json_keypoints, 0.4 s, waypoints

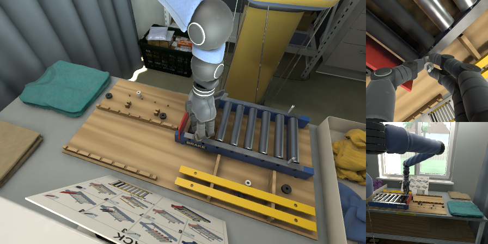R 749 -261 113, 7 0 -100, 81 59 5, 5, tips 0 -15 176, 15 12 178, -15 13 178. Base. Camera 1105 -225 653, -57 -14 -81, -24 97 0
{"arm": {"points": [741.5, -260.0, 232.5, 739.1, -268.0, 112.1, 759.6, -253.1, 113.4], "thumb": [0.0, -15.3, 176.0], "index": [15.2, 12.3, 177.6], "middle": [-15.2, 12.9, 178.0]}, "base": [0.0, 0.0, 0.000]}

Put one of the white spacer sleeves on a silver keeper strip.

{"arm": {"points": [740.8, -259.9, 227.2, 740.9, -266.2, 107.0, 757.1, -254.4, 108.0], "thumb": [0.0, -8.8, 174.2], "index": [15.2, 7.5, 175.9], "middle": [-15.2, 7.6, 176.0]}}
